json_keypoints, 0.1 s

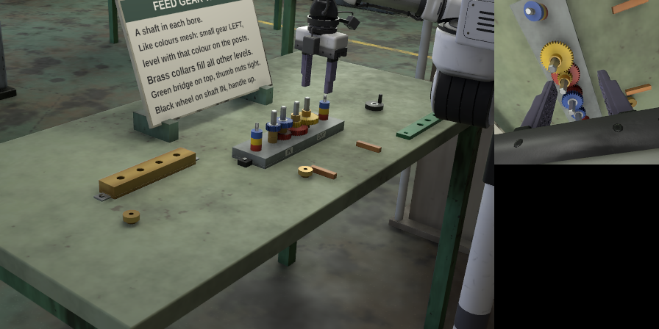R 649 -179 960, 1 1 -100, -100 8 -1, 54. Base. Camera -138 1041 1411, 57 -71 -41, -77 -64 4
{"arm": {"points": [648.3, -180.1, 1080.4, 685.8, -182.4, 960.6, 612.5, -176.6, 960.2]}, "base": [0.0, 0.0, 0.000]}

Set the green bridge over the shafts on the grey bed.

{"arm": {"points": [628.4, -228.0, 1074.3, 664.9, -230.1, 954.2, 591.5, -224.8, 954.4]}}
